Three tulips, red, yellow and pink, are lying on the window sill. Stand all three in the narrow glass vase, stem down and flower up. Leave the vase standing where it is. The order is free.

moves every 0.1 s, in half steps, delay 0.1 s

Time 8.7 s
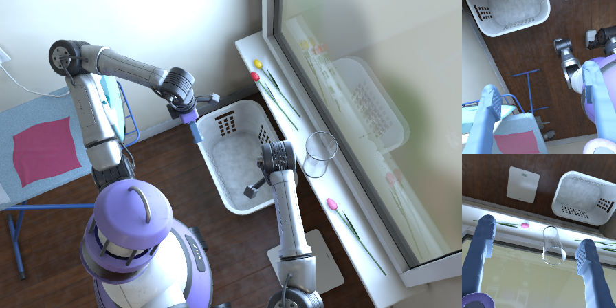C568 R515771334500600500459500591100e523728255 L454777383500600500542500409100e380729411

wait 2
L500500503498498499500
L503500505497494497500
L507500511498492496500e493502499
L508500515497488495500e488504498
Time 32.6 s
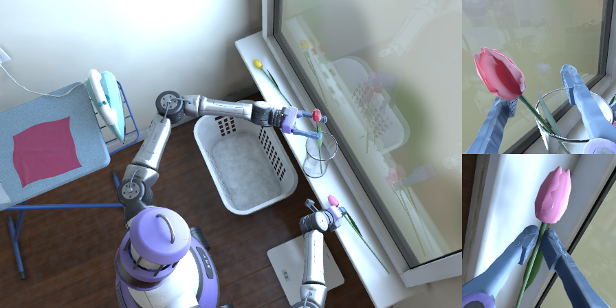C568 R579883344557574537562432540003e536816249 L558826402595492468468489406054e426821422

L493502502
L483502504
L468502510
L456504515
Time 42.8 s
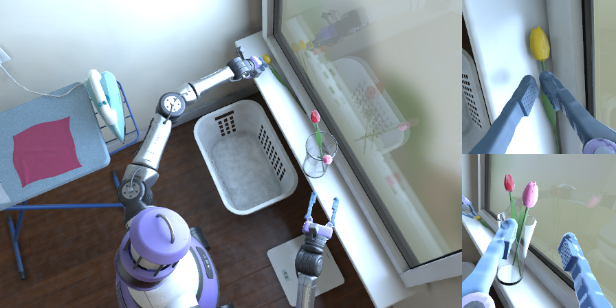C568 R557828344527492596596506473054e529862218 L508883503546572552560432541004e425823422

hold
hold
hold
hold
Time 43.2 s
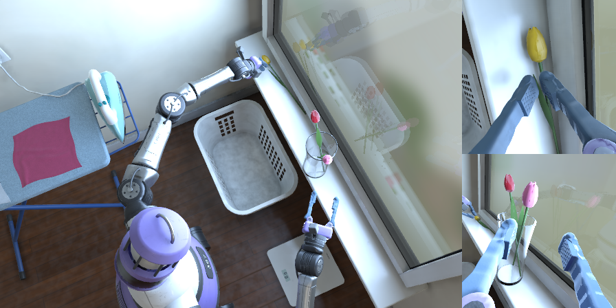C568 R557828344527492596596506473054e529862218 L508883503546572552560432541004e425823422

hold
hold
hold
hold
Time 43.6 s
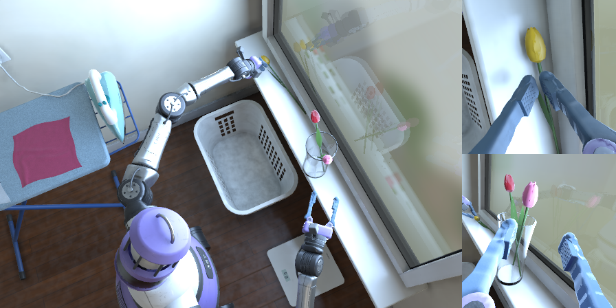C568 R557828344527492596596506473054e529862218 L508883503546572552560432541004e425823422

L503500497
L517500486503500497500
L535502472507498495500
L553504456508498494500
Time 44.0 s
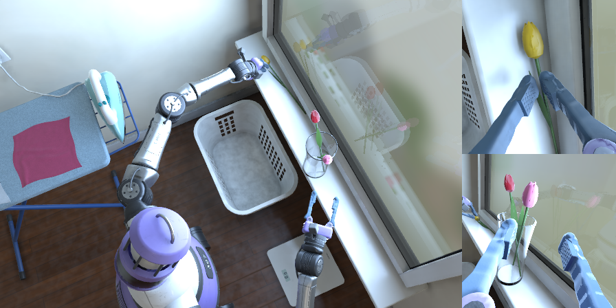C568 R557828344527492596596506473054e529862218 L512883500547570554559430540004e426822421

L566504446509498492500
L572504443509498492500
L568504445509498492500
L558504453509496492500
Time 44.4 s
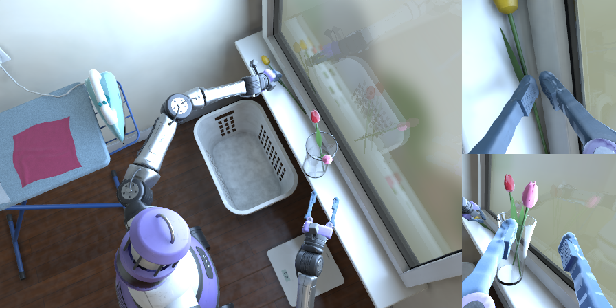C568 R557828344527492596596506473054e529862218 L527884488550563559554424535004e433821419

L546504461508498494500
L533502473507498495500
L523500482
L511500491
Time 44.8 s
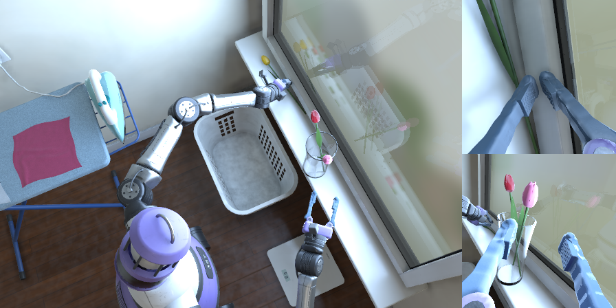C568 R557828344527492596596506473054e529862218 L535884481551558563551420532004e438822417

hold
hold
hold
L500510500
L500520500
